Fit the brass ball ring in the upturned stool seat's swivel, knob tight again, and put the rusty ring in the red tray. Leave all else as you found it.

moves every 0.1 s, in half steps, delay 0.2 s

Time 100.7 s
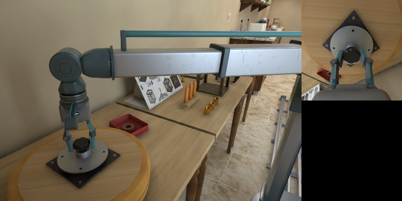C524 R453584363500600500402500478045e478528368

R500500500499526498500
hold
R499500503500506500500
hold
R499500503500504500521
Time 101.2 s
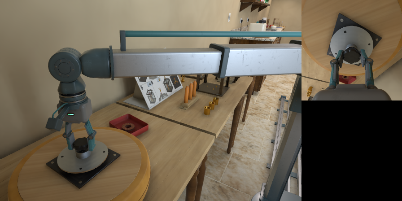C524 R453584362500600500400500509045e477528368

hold
hold
hold
hold
R501500497
R501498497
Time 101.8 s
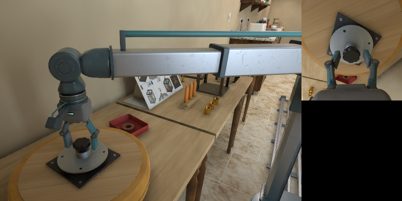C524 R453584363500600500401500511066e477528368

R500482500
R503460501
R511424502
R525400505500500500530
R544398509
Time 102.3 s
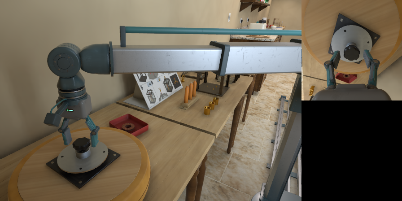C524 R453580363500600500401500511066e477525368

R561414513
R558442512
R544464509
R525482505
hold
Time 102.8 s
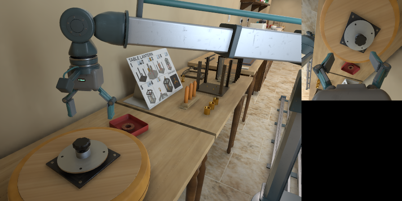C524 R463562365500600500401500511096e486509370

hold
hold
hold
hold
hold
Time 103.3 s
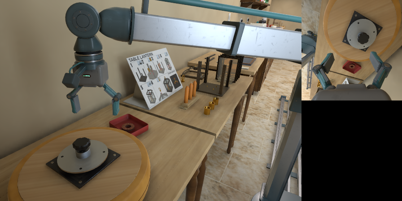C524 R465560365500600500401500511096e489507370

hold
hold
hold
hold
hold
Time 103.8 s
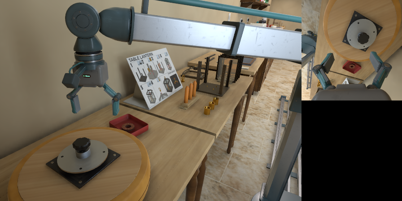C524 R465560365500600500401500511096e489507370

done
